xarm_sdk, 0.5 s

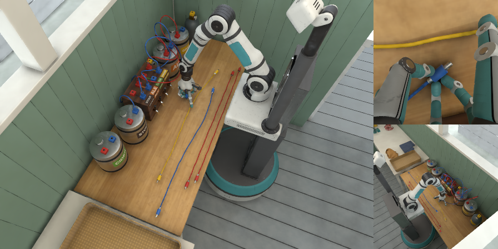R 472 -12 15, -4 9 -99, 92 39 0, 19, tips 0 -17 142, 98 -32 141, 10 14 143, -10 15 143, -99 -33 139. Base. Camera 65 958 1395, 20 -47 -86, -92 -38 0
arm.set_servo_cartesian([471.9, -12.0, 15.1, -180.0, -5.9, 112.7])
arm.set_gripper_position(101)
arm.move_thumb(0.0, -16.8, 142.2)
arm.move_index(98.4, -32.3, 140.9)
arm.move_middle(10.3, 14.2, 143.5)
arm.move_ring(-9.9, 15.0, 143.1)
arm.move_little(-99.1, -32.8, 139.5)
base.move(0.0, 0.0, 0.0)

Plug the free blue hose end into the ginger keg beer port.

arm.set_servo_cartesian([469.6, -8.3, 15.2, -180.3, -5.9, 120.1])
arm.move_thumb(0.0, -16.2, 142.3)
arm.move_index(99.1, -32.2, 140.2)
arm.move_middle(9.9, 13.7, 143.0)
arm.move_ring(-9.5, 14.4, 143.2)
arm.move_little(-96.3, -31.1, 141.3)
base.move(-0.1, 0.0, 0.0)
